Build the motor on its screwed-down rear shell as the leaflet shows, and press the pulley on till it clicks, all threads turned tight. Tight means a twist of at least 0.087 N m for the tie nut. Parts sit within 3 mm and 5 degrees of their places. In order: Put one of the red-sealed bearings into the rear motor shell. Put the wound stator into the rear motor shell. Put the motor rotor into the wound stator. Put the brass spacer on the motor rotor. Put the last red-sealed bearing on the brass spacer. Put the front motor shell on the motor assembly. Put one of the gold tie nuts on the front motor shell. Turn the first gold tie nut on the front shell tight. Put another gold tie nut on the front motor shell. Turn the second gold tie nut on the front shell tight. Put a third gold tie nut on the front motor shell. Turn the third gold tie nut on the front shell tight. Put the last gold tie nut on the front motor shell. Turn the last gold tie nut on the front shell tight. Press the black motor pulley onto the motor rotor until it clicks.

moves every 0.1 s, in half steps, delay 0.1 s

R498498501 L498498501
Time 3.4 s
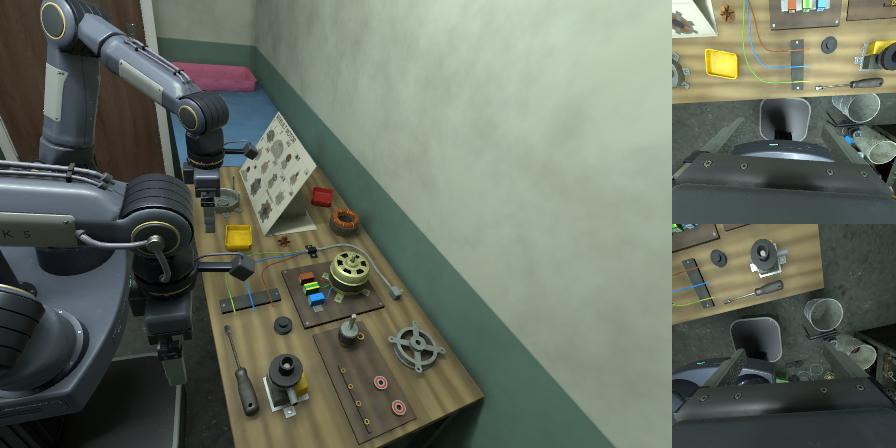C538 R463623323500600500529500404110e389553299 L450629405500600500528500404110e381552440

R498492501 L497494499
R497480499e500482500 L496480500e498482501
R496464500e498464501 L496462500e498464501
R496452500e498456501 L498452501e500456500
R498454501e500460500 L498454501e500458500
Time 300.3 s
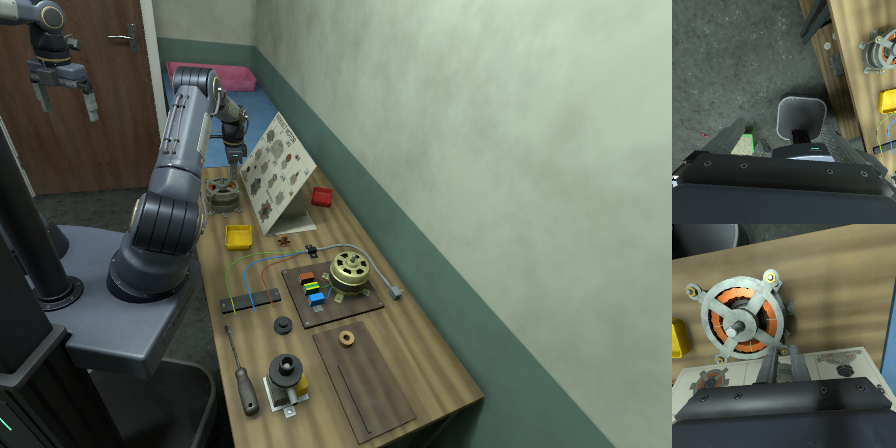C538 R435677523500600500465500594017e430578456 L342616473500600500600500491110e310541403

hold
hold
hold
hold
hold
R500498500500508500500
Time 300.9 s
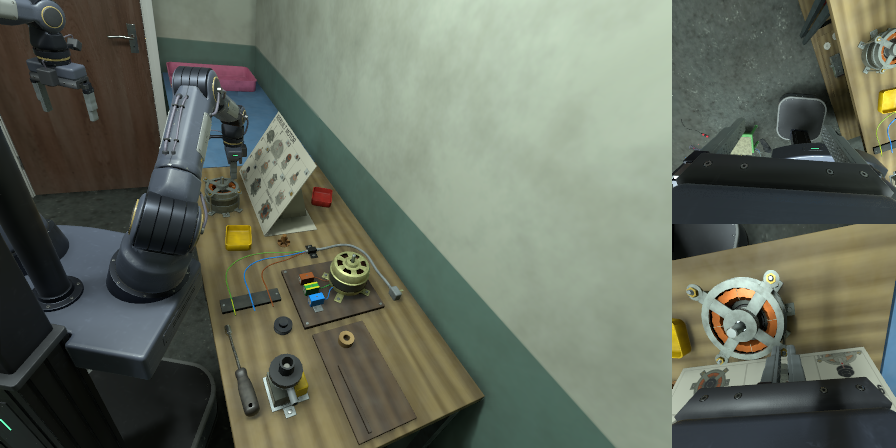C538 R435677523500600500465500594009e430578456 L342616473500600500600500491110e310541403

R500500500500544500500
R500500500502584499500
R499500498502602499500
R499500498500604500500
R499500498500606500500e467510502
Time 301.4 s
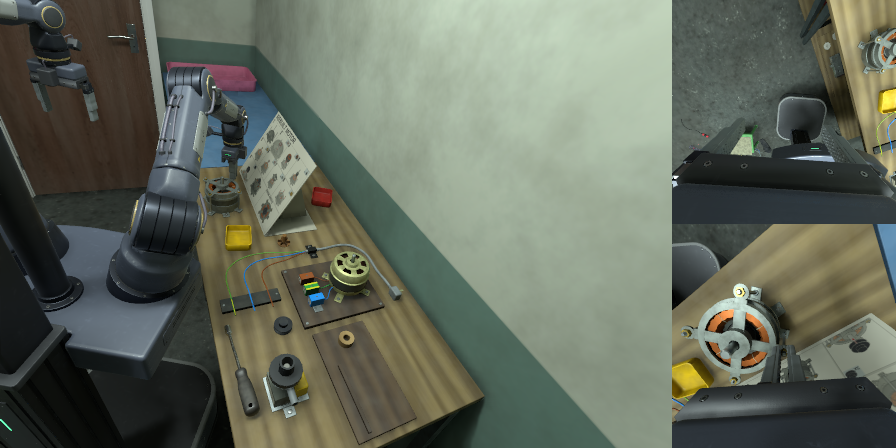C538 R435677523500600500516500599009e427579456 L342616473500600500600500491110e310541403

R499498498500606500500
R499498498500602500500
R499498498500604500500
R499498498499604498500e469518501
R498498497499606498500
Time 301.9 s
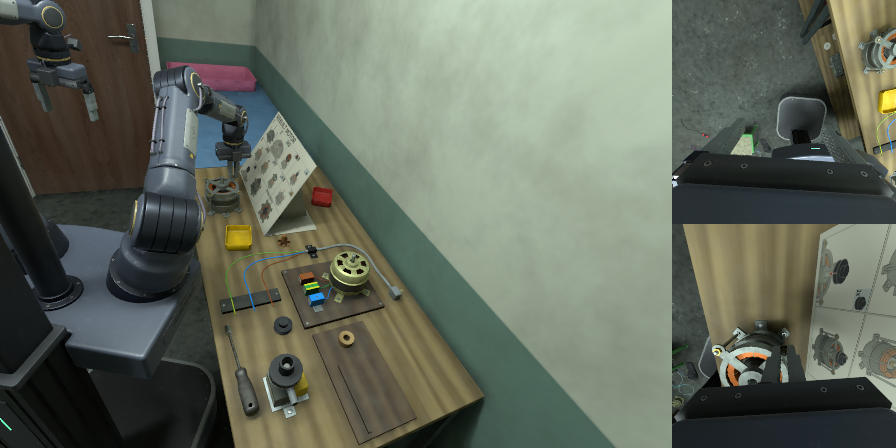C538 R435677523500600500591500541009e419581456 L342616473500600500600500491110e310540403

R498498497502604499500
R498498497502604499500
R496498497500606500500e474520503
R496498497500604500500
R496498497500606500500
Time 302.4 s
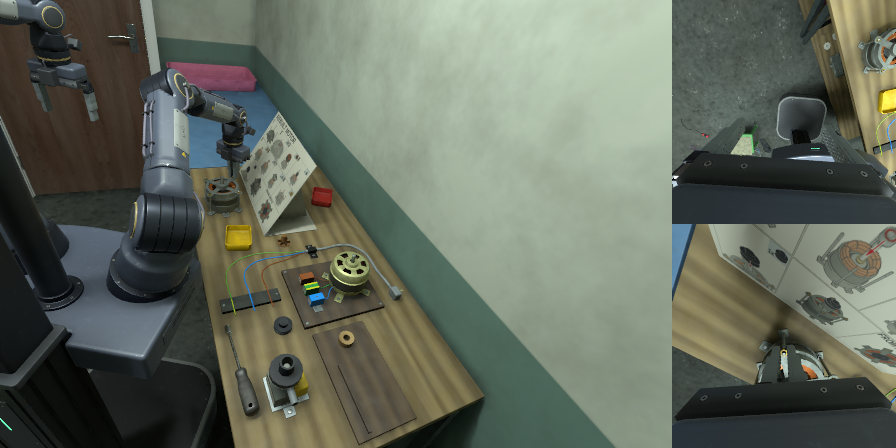C538 R436677524500600500584500446009e412585456 L342616473500600500600500491110e310540403

R496498497500606500500
R496498497500604500500e479522503
R496498497500602500500
R496498497500604500500
R496498497500604500500
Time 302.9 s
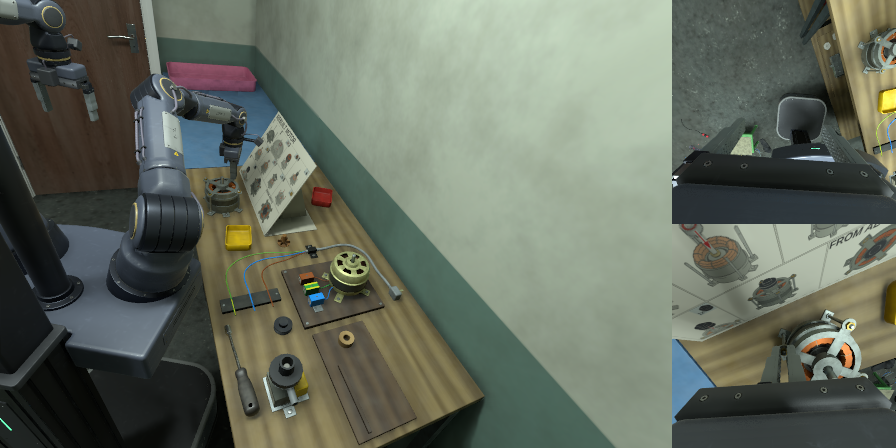C538 R436677523500600500500500400009e406589457 L342616473500600500600500491110e310540403

R496498497500602500500e482522501
R496498497500602500500
R495498498500604500500
R496498497500600500500
R496498497500564500500
